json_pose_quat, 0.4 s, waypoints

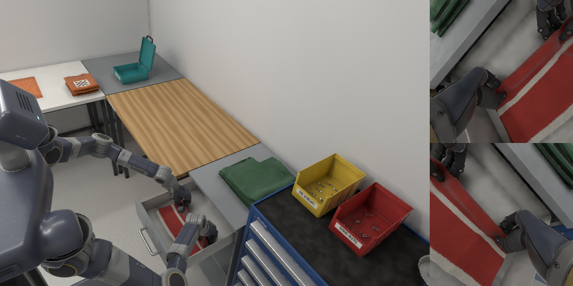R 558 -92 693, -18 1 -98, 95 27 -17, 6, tips 18 41 122, 23 63 125, 5 62 125, -13 58 122, -28 58 109. L 554 106 694, -18 -1 -98, -96 23 18, 3, tips 18 -44 121, 17 -63 126, 3 -60 124, -12 -56 122, -27 -56 109. Base. Camera 134 -700 1857, 46 63 -63, 84 -54 8
{"right": {"position": [0.558, -0.092, 0.693], "rotation": [0.075, -0.603, -0.792, 0.053], "gripper": 0.006, "thumb": [0.018, 0.041, 0.122], "index": [0.023, 0.063, 0.125], "middle": [0.005, 0.062, 0.125], "ring": [-0.013, 0.058, 0.122], "little": [-0.028, 0.058, 0.109]}, "left": {"position": [0.554, 0.106, 0.694], "rotation": [0.077, 0.616, -0.782, -0.052], "gripper": 0.003, "thumb": [0.018, -0.044, 0.121], "index": [0.017, -0.063, 0.126], "middle": [0.003, -0.060, 0.124], "ring": [-0.012, -0.056, 0.122], "little": [-0.027, -0.056, 0.109]}, "base": [0.000, 0.000, 0.000]}

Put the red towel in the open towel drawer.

{"right": {"position": [0.560, -0.092, 0.693], "rotation": [0.054, -0.608, -0.792, 0.029], "gripper": 0.000, "thumb": [0.019, 0.068, 0.108], "index": [0.020, 0.044, 0.118], "middle": [0.005, 0.052, 0.121], "ring": [-0.013, 0.057, 0.122]}, "left": {"position": [0.556, 0.105, 0.693], "rotation": [0.055, 0.621, -0.782, -0.025], "gripper": 0.000, "thumb": [0.020, -0.068, 0.109], "index": [0.020, -0.039, 0.118], "middle": [0.004, -0.052, 0.121], "ring": [-0.013, -0.056, 0.122]}}
